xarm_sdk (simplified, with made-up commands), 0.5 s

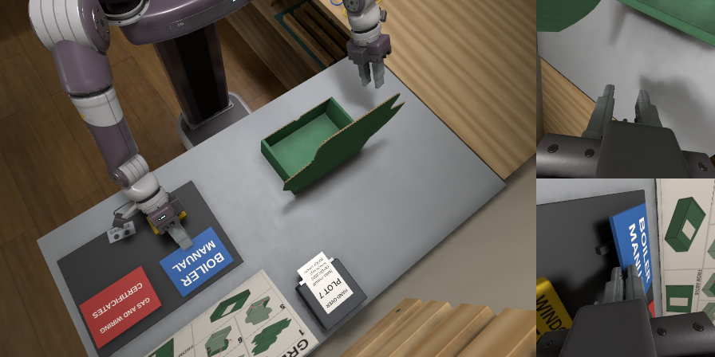R 552 -369 874, 73 1 -69, 69 1 73, 7. L 487 277 956, 51 11 -85, -83 -17 -53, 30. Base. Camera 738 -274 1607, -26 22 -94, 58 82 3
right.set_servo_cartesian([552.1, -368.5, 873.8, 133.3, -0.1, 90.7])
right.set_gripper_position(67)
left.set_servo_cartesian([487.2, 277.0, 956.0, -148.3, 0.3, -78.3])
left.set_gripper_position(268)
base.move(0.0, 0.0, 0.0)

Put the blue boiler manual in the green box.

right.set_servo_cartesian([562.9, -368.0, 903.0, 133.4, 0.0, 90.7])
right.set_gripper_position(0)
left.set_servo_cartesian([487.5, 276.8, 955.9, -148.3, 0.2, -78.3])
